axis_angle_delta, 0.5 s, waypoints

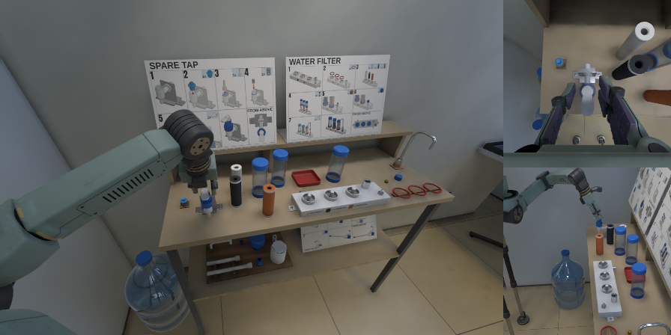R 711 3 140, 45 -2 -89, -4 -100 0, 39. Base. Camera 242 -22 518, 80 -20 -57, -25 -97 0

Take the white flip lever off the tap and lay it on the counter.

position: 0.0 0.0 0.0; gripper: 0.0
base: 0.0 0.0 0.0
